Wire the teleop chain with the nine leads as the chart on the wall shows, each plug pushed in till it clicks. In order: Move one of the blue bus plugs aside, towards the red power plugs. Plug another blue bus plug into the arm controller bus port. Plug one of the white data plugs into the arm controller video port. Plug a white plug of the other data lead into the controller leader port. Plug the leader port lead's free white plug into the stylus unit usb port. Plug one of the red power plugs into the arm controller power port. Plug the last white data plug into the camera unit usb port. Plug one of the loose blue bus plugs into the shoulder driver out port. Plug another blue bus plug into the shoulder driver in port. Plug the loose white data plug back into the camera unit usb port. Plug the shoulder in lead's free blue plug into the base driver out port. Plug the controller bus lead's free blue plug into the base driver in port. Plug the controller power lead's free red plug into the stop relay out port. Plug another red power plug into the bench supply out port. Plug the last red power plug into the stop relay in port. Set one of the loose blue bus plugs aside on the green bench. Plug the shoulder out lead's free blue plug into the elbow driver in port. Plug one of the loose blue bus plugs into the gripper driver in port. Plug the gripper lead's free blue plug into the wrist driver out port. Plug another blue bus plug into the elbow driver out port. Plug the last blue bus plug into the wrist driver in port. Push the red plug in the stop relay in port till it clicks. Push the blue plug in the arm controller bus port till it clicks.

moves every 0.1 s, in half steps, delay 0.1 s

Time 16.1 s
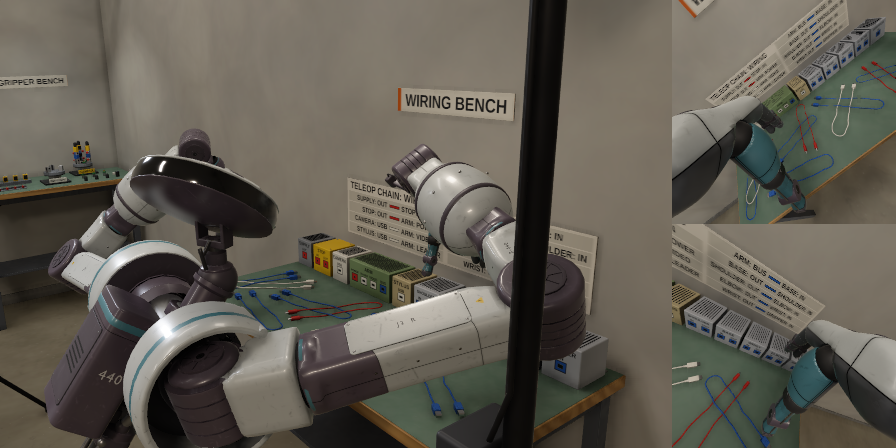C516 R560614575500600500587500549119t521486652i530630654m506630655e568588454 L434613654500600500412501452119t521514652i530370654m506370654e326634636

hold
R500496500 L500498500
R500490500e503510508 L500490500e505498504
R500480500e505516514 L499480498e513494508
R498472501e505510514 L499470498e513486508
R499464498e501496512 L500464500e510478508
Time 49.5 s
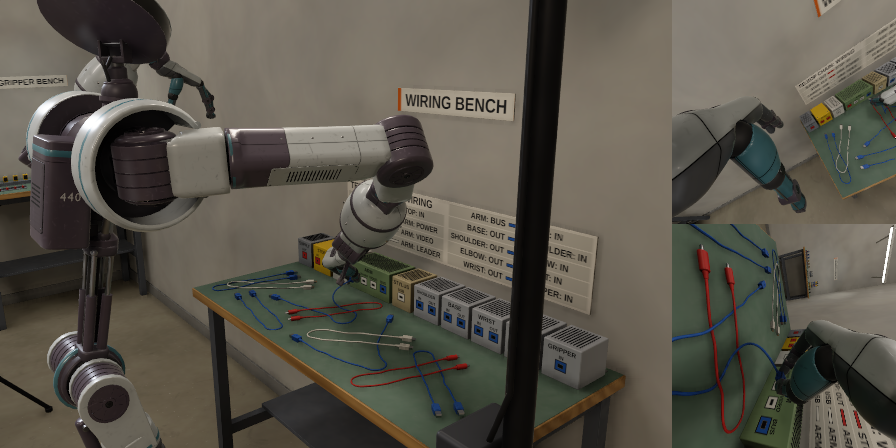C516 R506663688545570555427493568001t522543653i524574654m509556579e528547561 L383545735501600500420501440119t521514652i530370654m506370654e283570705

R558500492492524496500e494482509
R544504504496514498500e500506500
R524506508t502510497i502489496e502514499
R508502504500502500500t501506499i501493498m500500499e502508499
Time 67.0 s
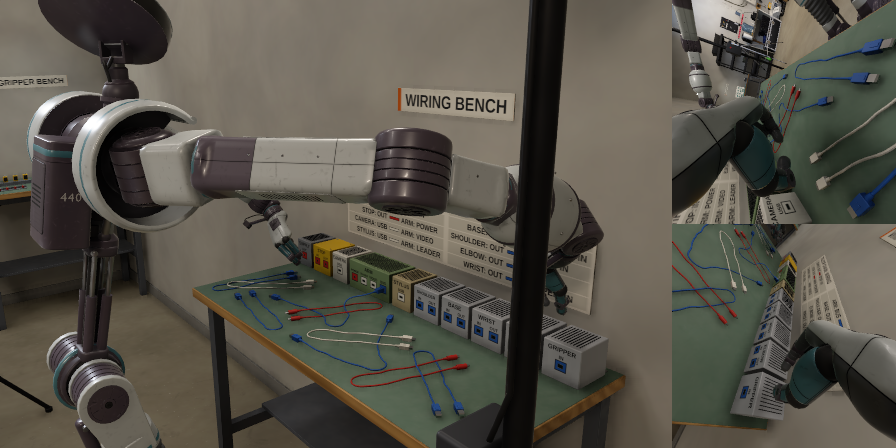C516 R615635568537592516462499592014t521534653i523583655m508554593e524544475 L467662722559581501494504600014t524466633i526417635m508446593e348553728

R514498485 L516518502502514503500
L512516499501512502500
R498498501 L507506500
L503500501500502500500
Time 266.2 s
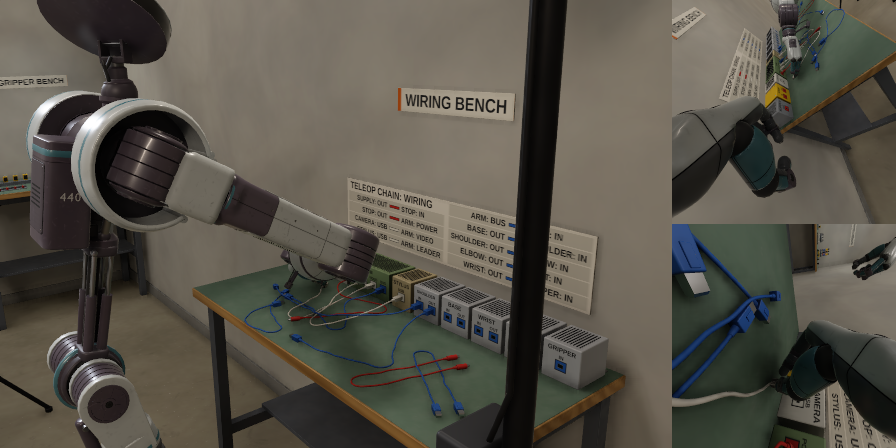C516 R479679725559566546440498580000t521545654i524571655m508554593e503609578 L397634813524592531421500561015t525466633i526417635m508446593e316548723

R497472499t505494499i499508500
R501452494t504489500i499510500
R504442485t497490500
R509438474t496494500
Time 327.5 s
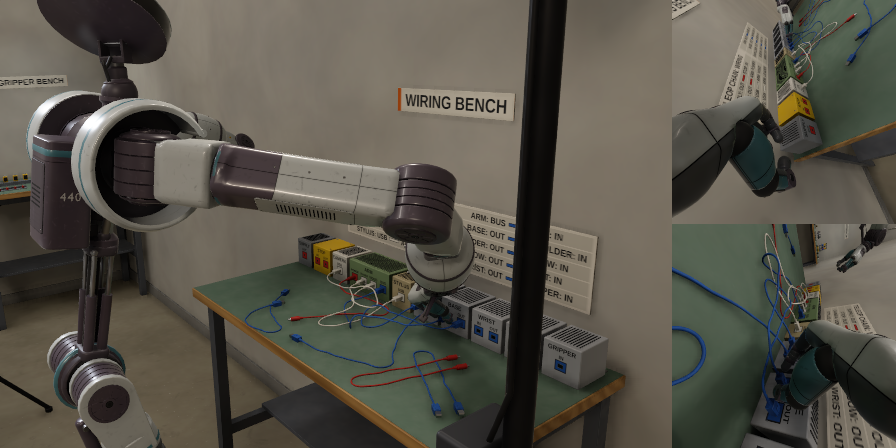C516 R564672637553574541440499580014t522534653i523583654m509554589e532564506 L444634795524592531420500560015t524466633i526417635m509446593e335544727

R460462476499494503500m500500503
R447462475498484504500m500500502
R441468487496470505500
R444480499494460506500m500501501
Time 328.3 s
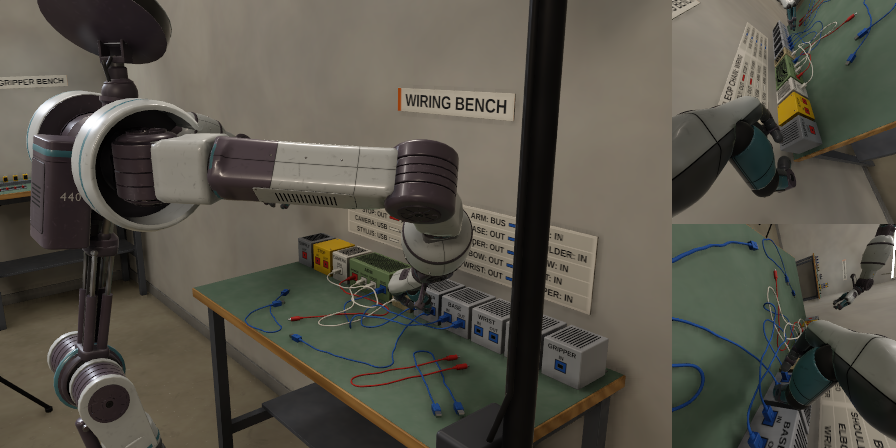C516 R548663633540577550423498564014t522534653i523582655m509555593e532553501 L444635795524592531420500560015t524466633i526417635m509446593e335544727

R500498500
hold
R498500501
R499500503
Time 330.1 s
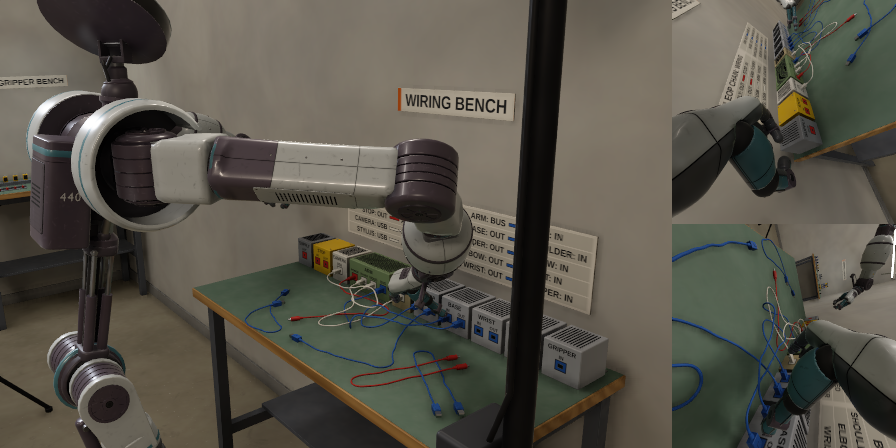C516 R548663634540577550423498564086t522486652i521630653m509555593e532553502 L444634795524592531420500560015t524466633i526417635m509446593e335544727

R480498506496478501500t500508502i500491502
R462496511494458502500t500511502i500487502
R452494518492448503500t500513501i500486501
R452498518492450506500t500511500i500489500
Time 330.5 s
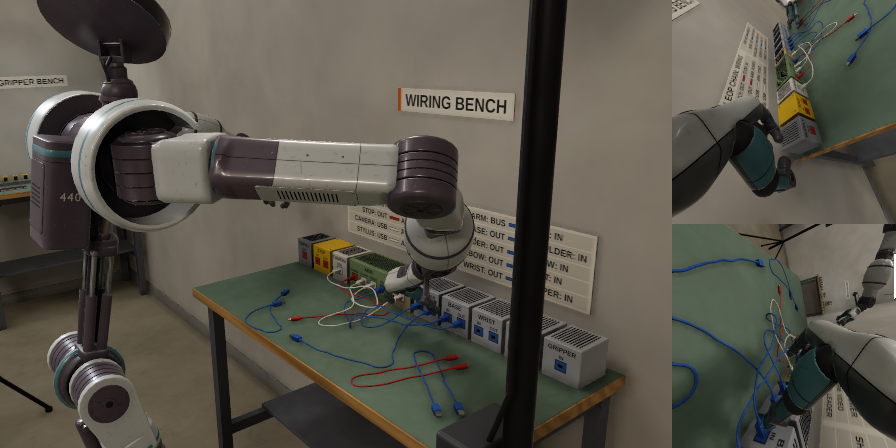C516 R543662635530578555412499548071t522495654i521618655m509555593e533552505 L444634795524592531420500560015t524466633i526417635m509446593e335544727

R451498521491450504500t500510500i500490500
R451498521492450503500t500509500i500490499
R450496522491448501500t500509499i501490493
R449498520489450502500t500510494i502490487
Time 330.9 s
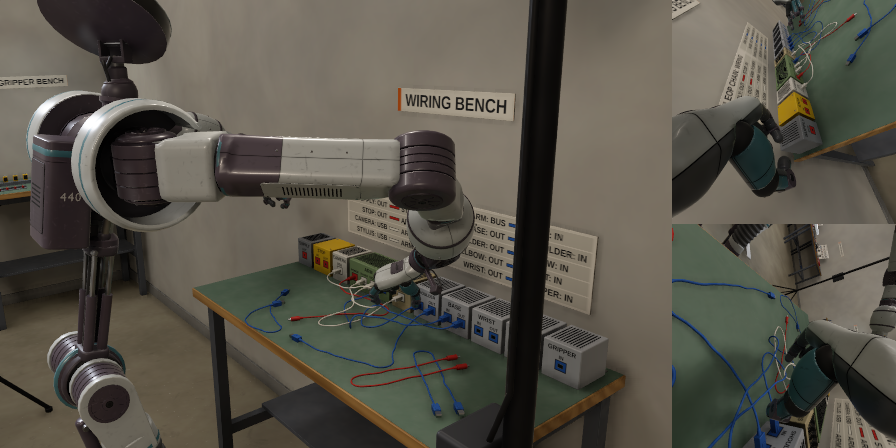C516 R532662639508581558401499515051t522507654i522604654m509555593e534551516 L444634795524592531420500560015t524466633i526417635m509446593e335544727

R448498523491450501500t501510487i503491483
R448500523490450500500t502510483i502491488
R448500523490448500500t502507486i502491494
R446500524490448500500t501507492i501491499
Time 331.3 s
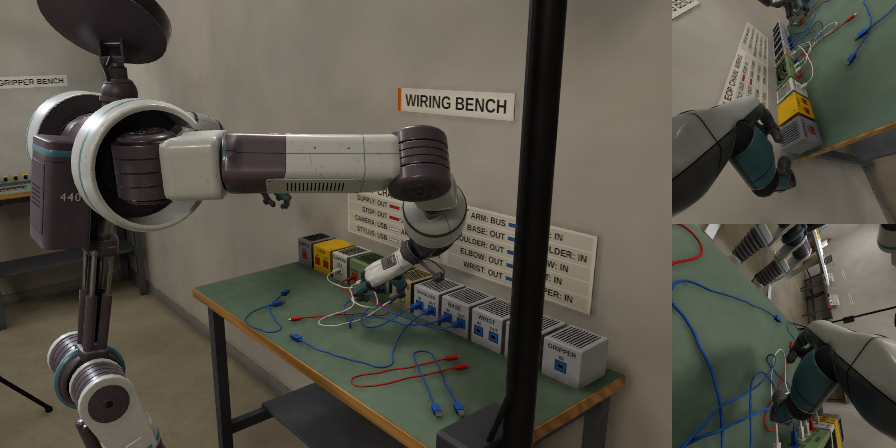C516 R520662642489584552402499480031t524521639i525591636m509555593e534551531 L444634795524592531420500560015t524466633i526417635m509446593e335544727

R446504524491450497500t500508497i501494500
R446504524491450497500t500510499i500496500
R446502524492450496500t500498500i500498499m500500499
R446504524492450496500t500499500i500499500m500499500e480512584
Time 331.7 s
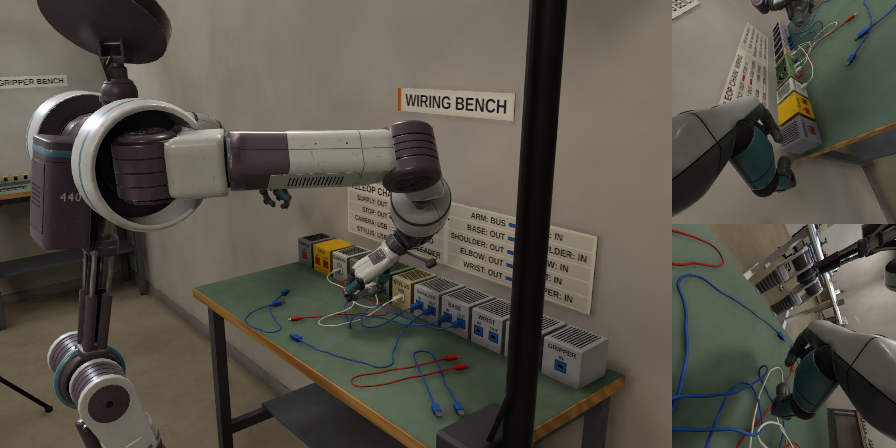C516 R509662646473587541415499447017t524531634i526583635m509555593e532551549 L444634795524592531420500560015t524466633i526417635m509446593e335544727

R445504525491450494500t500501500e477514583
R445506525491450494500e472508587
R445504525493448493500e467496590
R445504525496448493500t500502499i500498499m500500499e463492588
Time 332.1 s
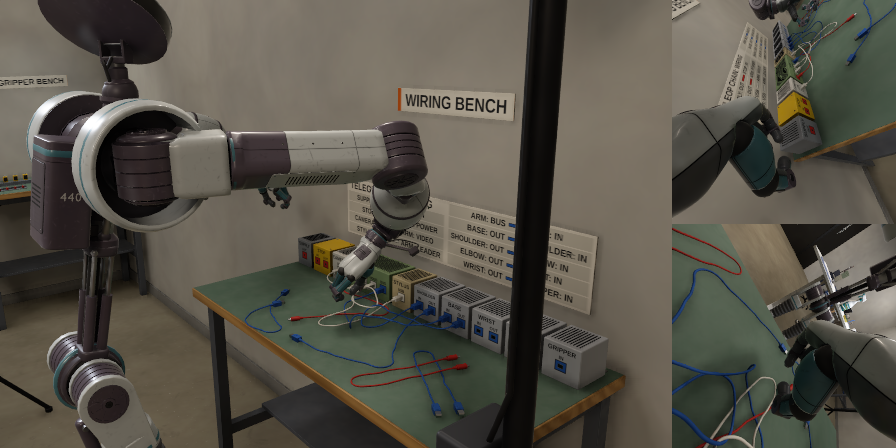C516 R498663650465590526438499421016t524531634i526582635m509554593e527553565 L444634795524592531420500560015t524466633i526417635m509446593e335544727

R444506524496450493500t500502500i500500499m500501500e461502582
R444508524494450492500i500501500e464520568
R442508525496450491500t500501500e469538557
R441510523497450492500e466532557
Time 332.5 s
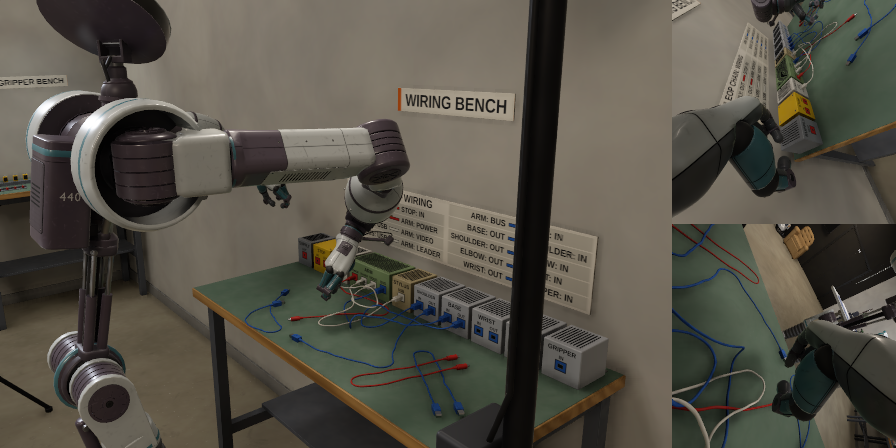C516 R486664654463592510470498405015t524533634i526583635m509555593e519553581 L444634795524592531420500560015t524466633i526417635m509446593e335544727

R444508524499452491500
R445506525499452491500
R446508520499456491500
R451510516500460493500
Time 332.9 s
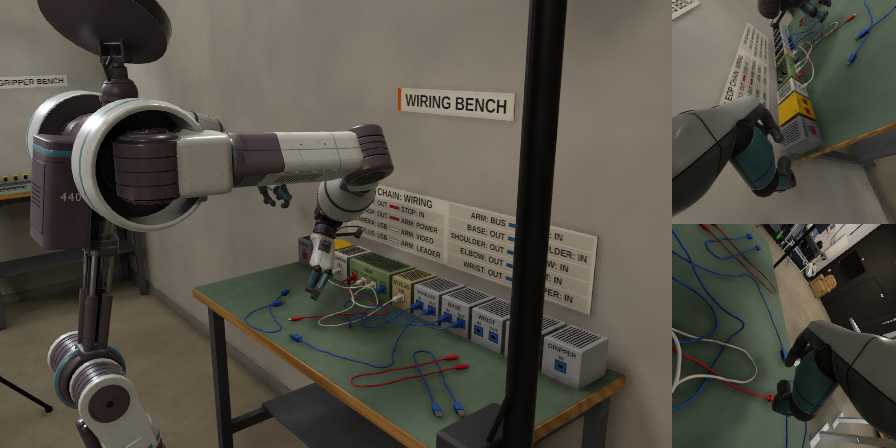C516 R475666658466594497504498400014t524534633i526583635m509555593e512557593 L444634795524592531420500560015t524466633i526417635m509446593e335544727

R462504516501466494500
R469504511501472494500
R477504508499480496500
R483502507501486497500e489508512
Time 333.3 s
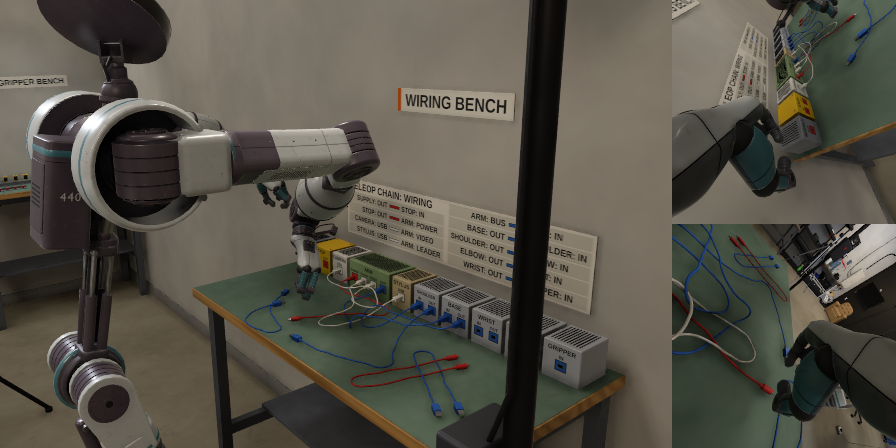C516 R467667660471595491526498404014t524534633i526583635m509555593e505556602 L444634795524592531420500560015t524466633i526417635m509446593e335544727

R491502504502492499500e497512502
Re502506499
R500498500500500500500
hold
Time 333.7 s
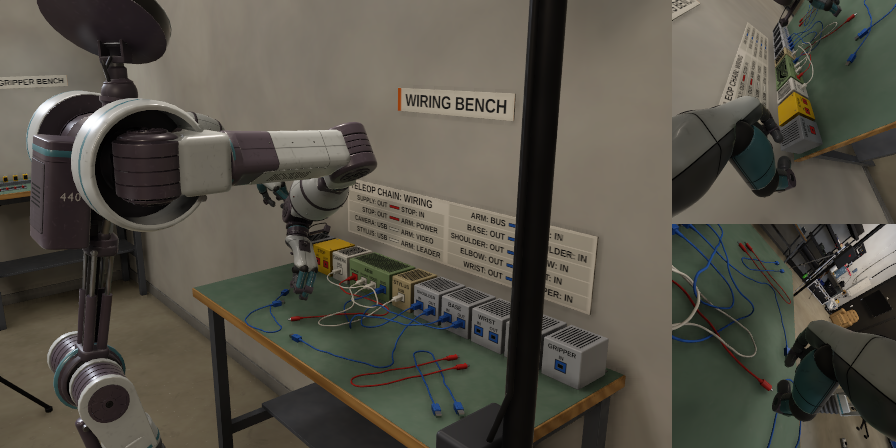C516 R466667661473596490531499405014t524534633i526583635m509555593e503557604 L444634795524592531420500560015t524466633i526417635m509446593e335544727

R498502501
R494520499
R491540497e498544497
R491550497500502500500e499564491
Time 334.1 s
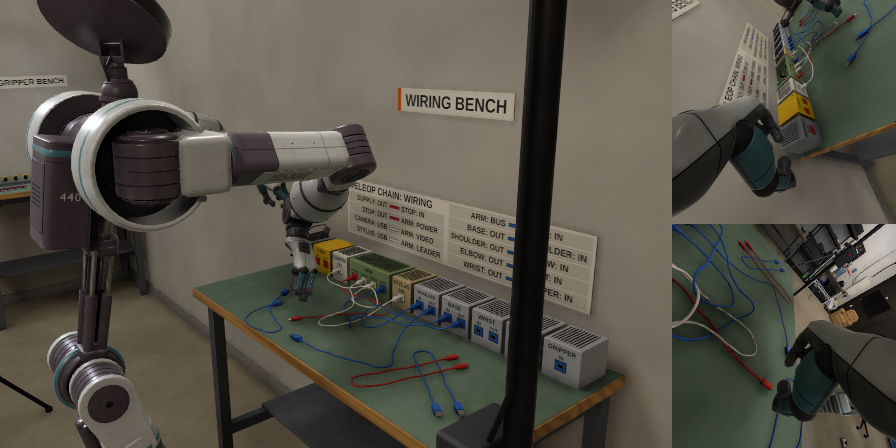C516 R465670661473596489531498405014t524534633i526583635m509555593e503558604 L444634795524592531420500560015t524466633i526417635m509446593e335544727

R496548498e496556493
R499542498e493538500
R497534499e493536497
R497520499e498528497
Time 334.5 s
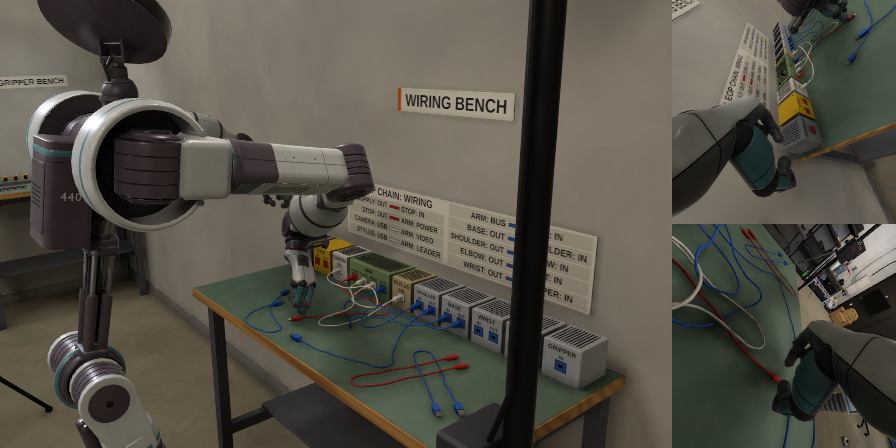C516 R464679660472596489530498405014t524534633i526583635m509555593e502568603 L444634795524592531420500560015t524466633i526417635m509446593e335544727

R500506500e501512497
hold
hold
hold
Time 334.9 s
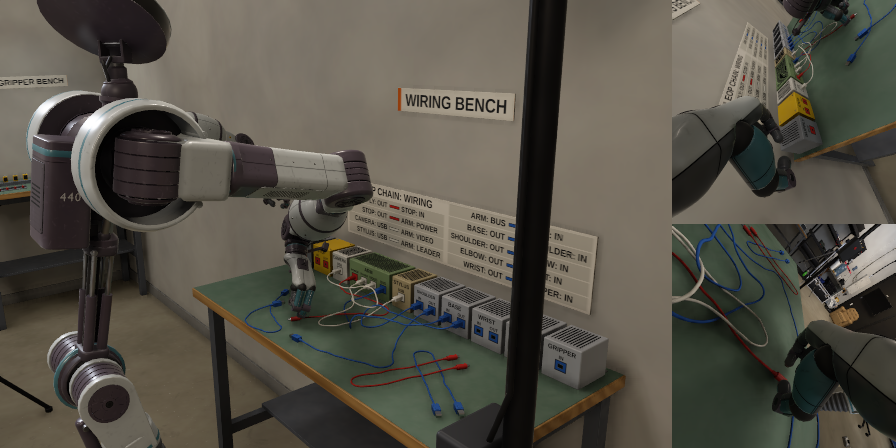C516 R464681661472596490530498405014t524534633i526583635m509555593e502572602 L444634795524592531420500560015t524466633i526417635m509446593e335544727

hold
hold
hold
R502500499
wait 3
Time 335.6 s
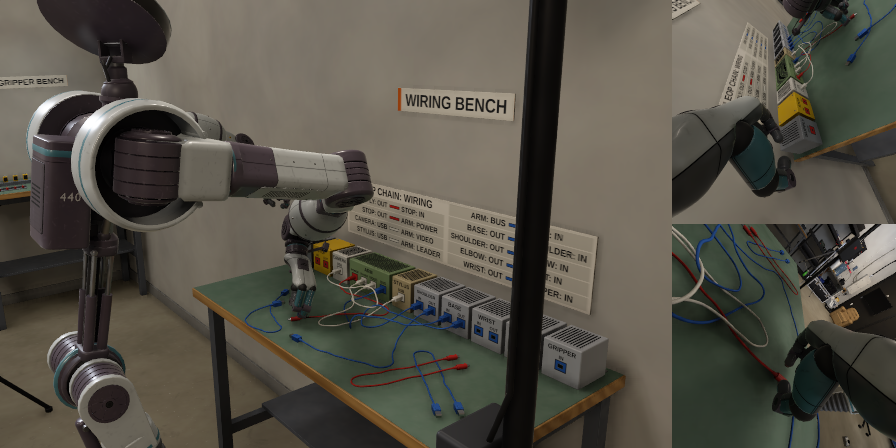C516 R464681660472596490530499405014t524534633i526583635m509555593e502572602 L444634795524592531420500560015t524466633i526417635m509446593e335544727

R500504500t500503500i500497500
R498510501t500502499i500498499m500500499
R498514501t500501500i500499500m500499500
R498512501t500499500i500499500
R500512500t500501500i500497500m500500499
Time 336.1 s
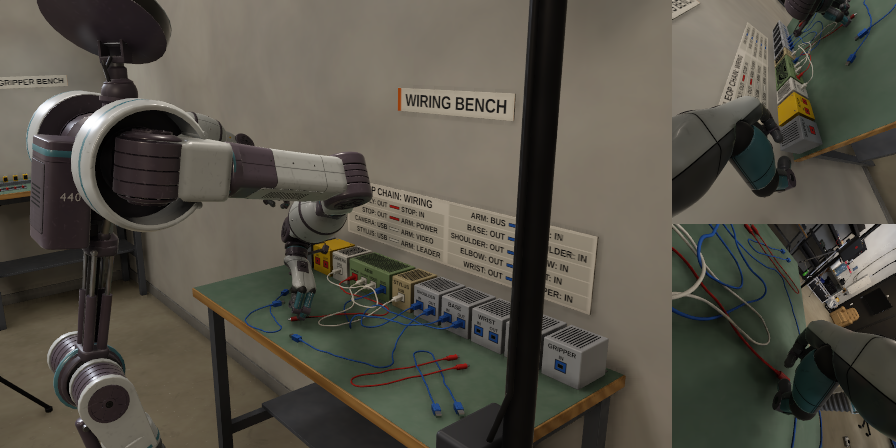C516 R464683661472596490530498405011t524536633i526581635m509554593e501573603 L444634795524592531420500560015t524466633i526417635m509446593e335544727

R500514500t500501500i500499500m500501500
R500512500i500498500
R500508500i500501500m500500501
R500504500i500499500
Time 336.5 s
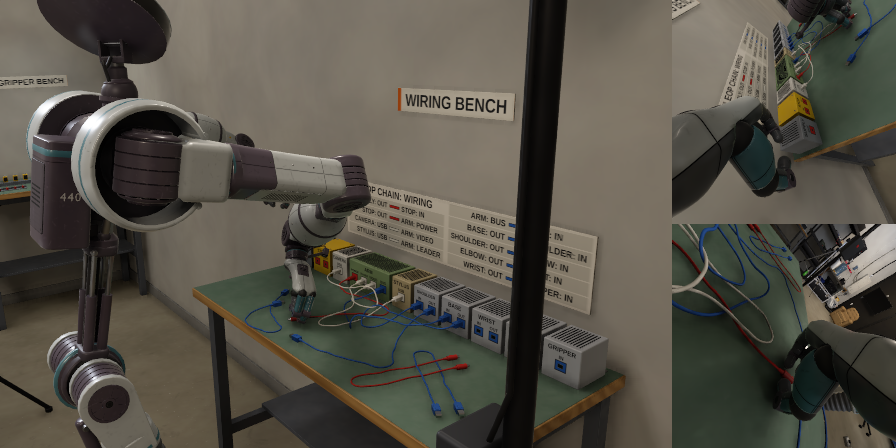C516 R464685661472596490530498405010t524536633i526579635m509555593e500575603 L444634795524592531420500560015t524466633i526417635m509446593e335544727

R500504500i500501500
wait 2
Rt500503500i500497501
R500504500t500504500i500496501e499514496
Rt500504500e501518494
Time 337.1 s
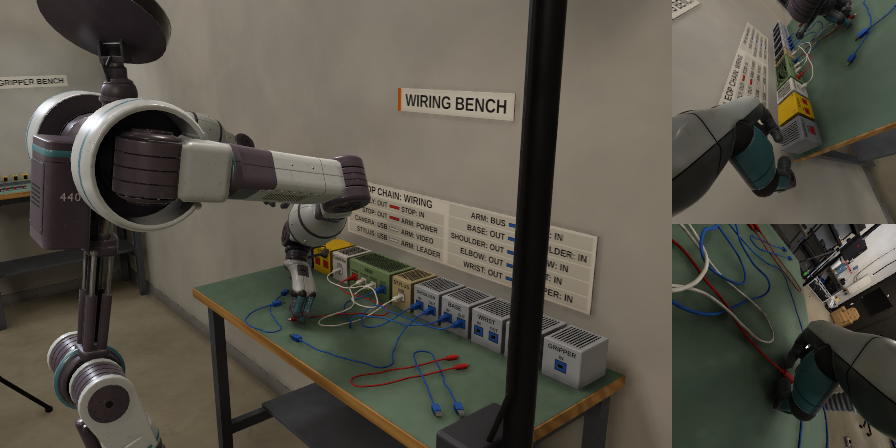C516 R464685661473596490530498405009t524537633i526579635m509554593e500575603 L444634795524592531420500560015t524466633i526417635m509446593e335544727

Rt500503500i501495500
R501504502500500500500t500502500
Rt500503500i501496501
R499504503t500503500i500496501
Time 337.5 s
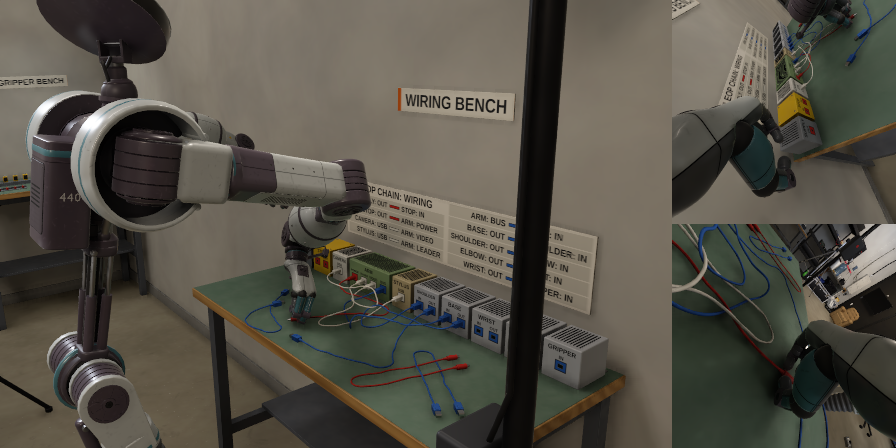C516 R464685660473596489530498405002t524541633i527574635m509554593e501577602 L444634795524592531420500560015t524466633i526417635m509446593e335544727

Rt500503500i500496501
Rt500500499i500499500
Rt500504497i500497498m500500497
Rt501507496i501494497m500499496
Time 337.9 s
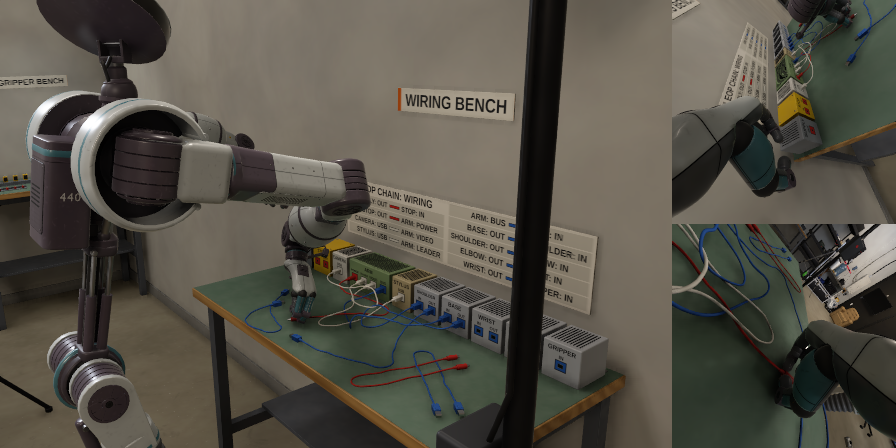C516 R464685660473596489530498405000t524543633i527571635m509554593e501577602 L444634795524592531420500560015t524466633i526417635m509446593e335544727

Rt501509496i501493497m500499496
Ri501492497m500500496
Rm500500496
Rm500500496
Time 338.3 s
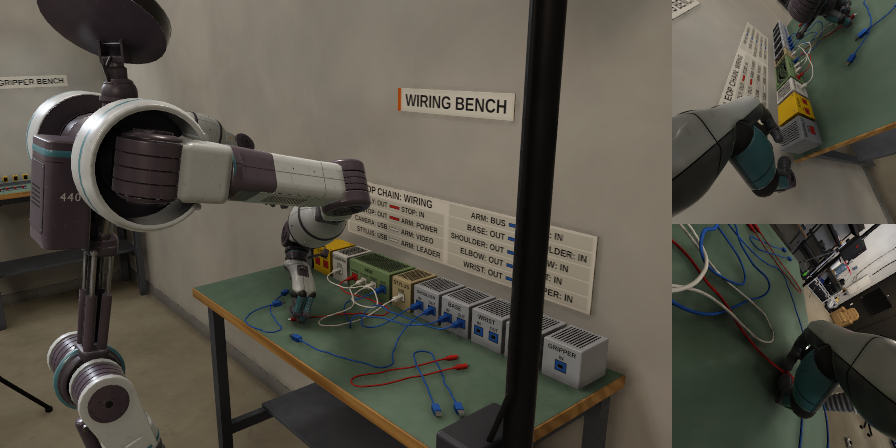C516 R464686660473596489530498405000t524544632i527571634m509554588e500577602 L444634795524592531420500560015t524466633i526417635m509446593e335544727

Rm500500496
hold
Rm500500496
hold
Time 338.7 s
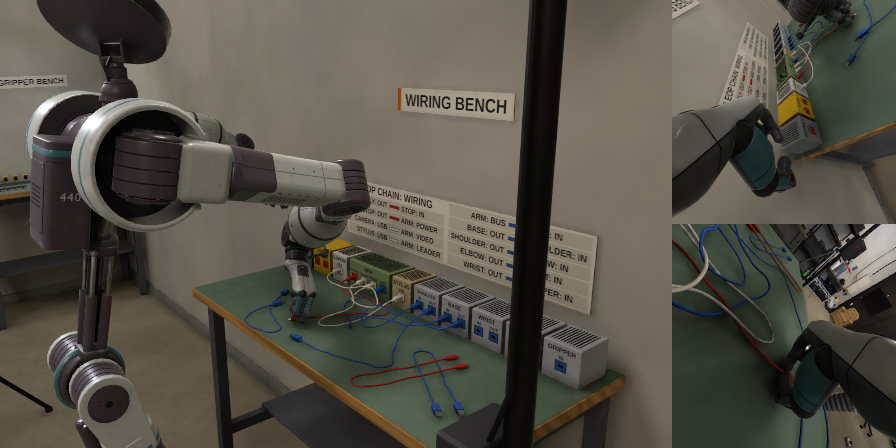C516 R464686660473596489530498405000t524544632i527571634m509554583e500577602 L444634795524592531420500560015t524466633i526417635m509446593e335544727

Rm500501497
R500500500
R500496500
R500488500
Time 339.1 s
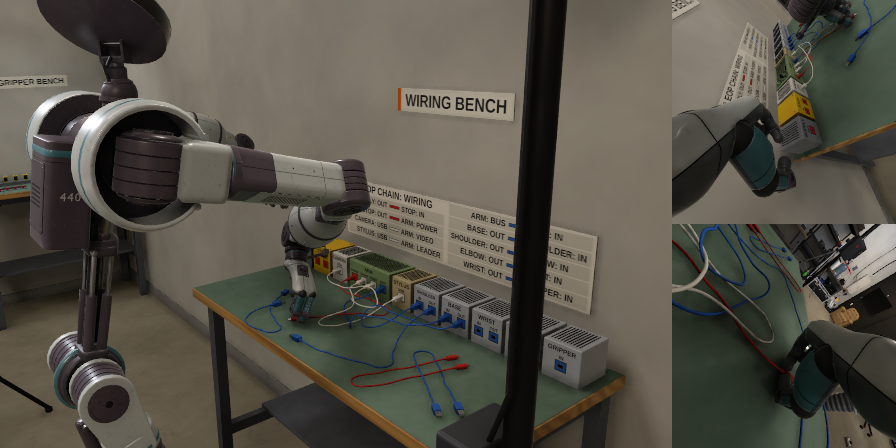C516 R464685660473596489530498405000t524544633i527571634m509555580e501577602 L444634795524592531420500560015t524466633i526417635m509446593e335544727

R500480500t501506498i501495498m500501499
R500474500t501504499i501497499
R500474500
R500476500
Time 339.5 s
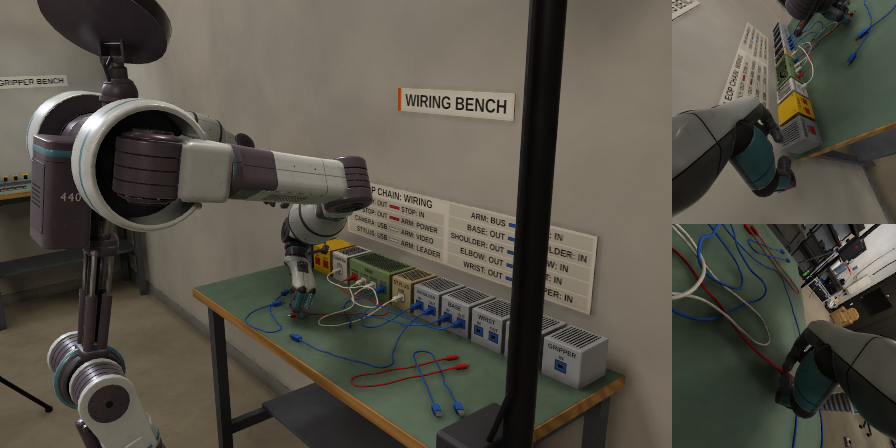C516 R464682660473596490530498405000t524544633i527571635m509556579e502575602 L444634795524592531420500560015t524466633i526417635m509446593e335544727

R500480500
R500488500
hold
hold
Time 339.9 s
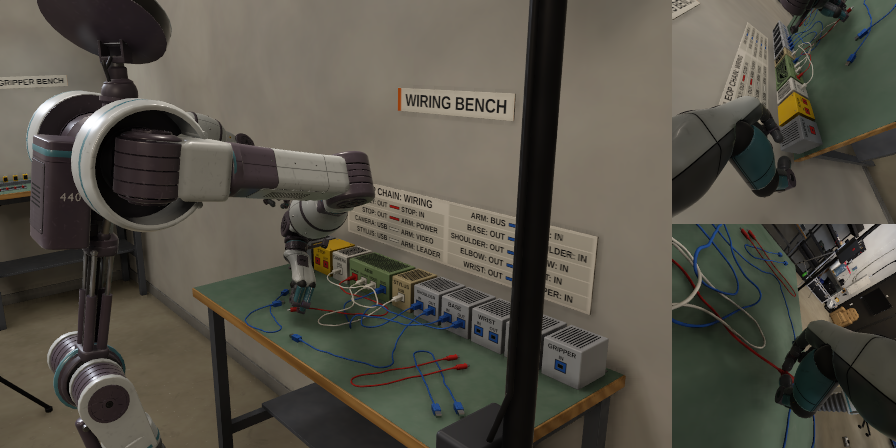C516 R464678660473596490530498405000t524544633i528571635m509556579e503572601 L444634795524592531420500560015t524466633i526417635m509446593e335544727

R498500501
hold
Ri500496498
R498498501t501505498i501495498
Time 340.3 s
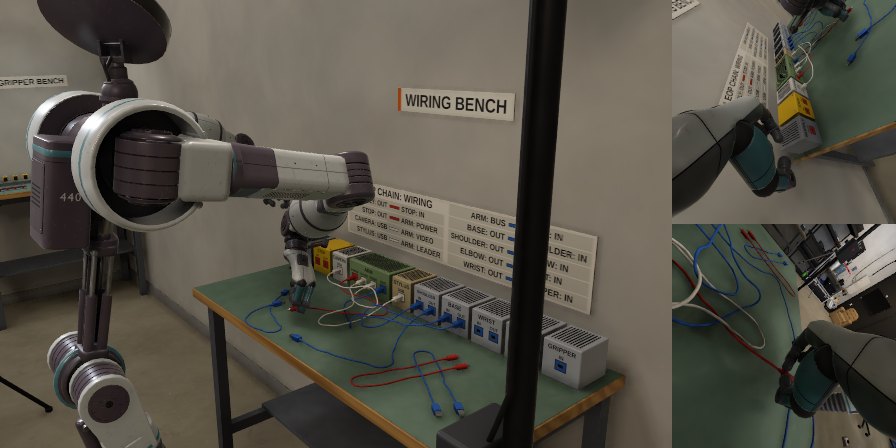C516 R464678661473596489530498405000t524544633i528571635m509556579e503572601 L444634795524592531420500560015t524466633i526417635m509446593e335544727

R489488512500504500500
R479476526500510500500i501494498
R469472536500524500500e486510512
R465478541500540500500e489524505
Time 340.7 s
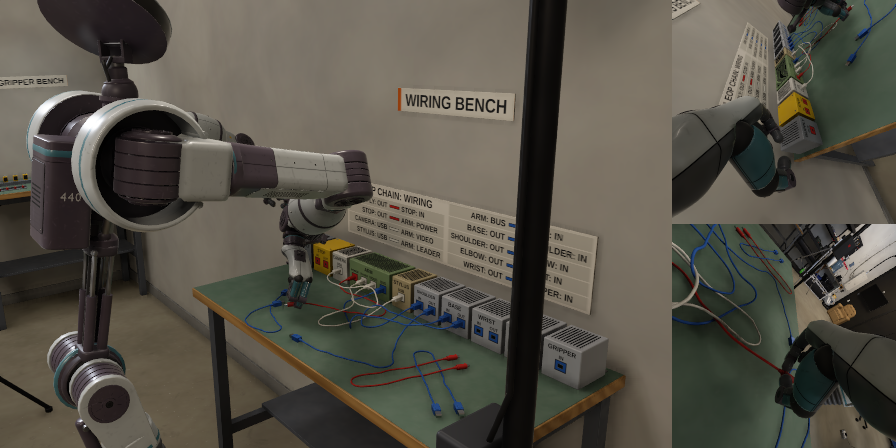C516 R461674664472596491526498403000t524544633i528571635m509556579e502572603 L444634795524592531420500560015t524466633i526417635m509446593e335544727

R461486543500554500500t501506498i501494497
R461490543501562502500t501508497i501493496
R460492544501564502500t501509496i501492495
R461494546501566502500t502510495i502491494e502534484
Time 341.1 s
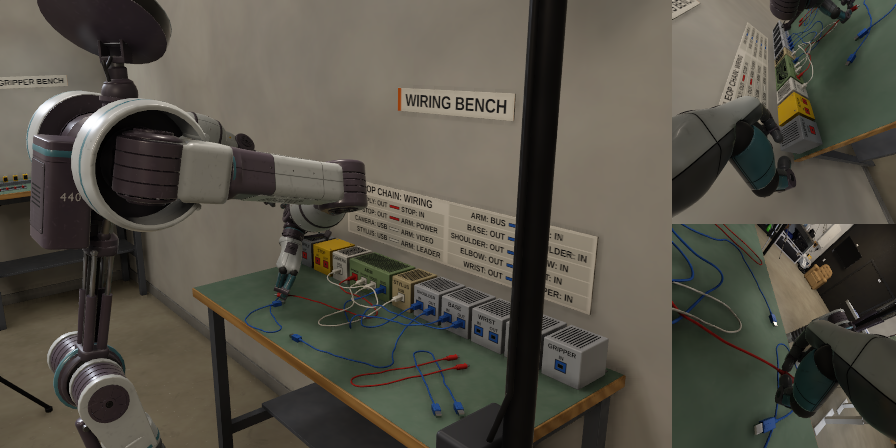C516 R453671673471596501487498401000t524544633i527571635m509556579e500576603 L444634795524592531420500560015t524466633i526417635m509446593e335544727

R461492553501566502500t502511495i502489494e500534486
R464494558503566501500t502513494i502488493
R467492568503566501500
R467492576503566501500
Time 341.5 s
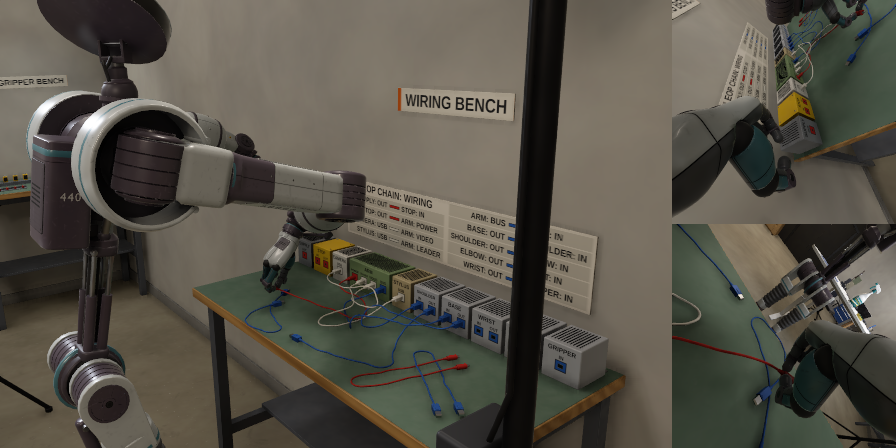C516 R445670685475596514445498417000t524544633i527571635m509556579e499582602 L444634795524592531420500560015t524466633i526417635m509446593e335544727

R468492589503566501500e486528505
R471492600503566501500e473550504
R479496601504566502500e471556503
R490494599504566499500e477532506
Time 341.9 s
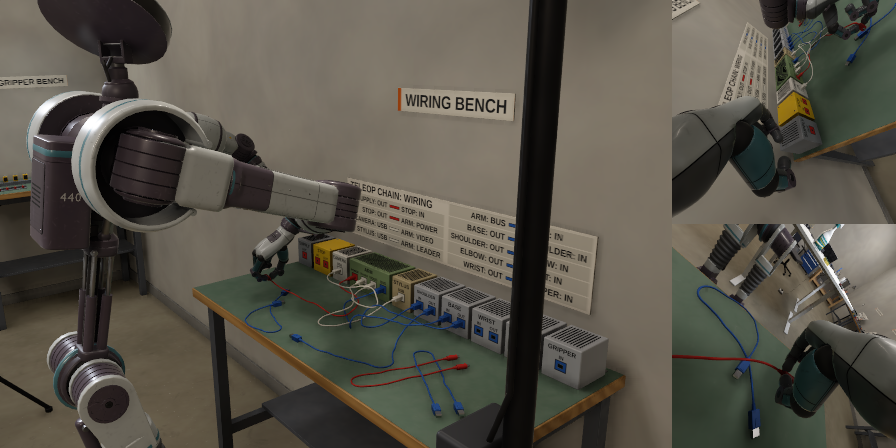C516 R439668703484596523413497450000t524544633i527571635m509556579e495588604 L444635795524592531420500560015t524466633i526417635m509446593e335544727

R500494592504566499500e487508506
R505494586504568499500e493498504
R518496580506568498500
R522496575506566498500
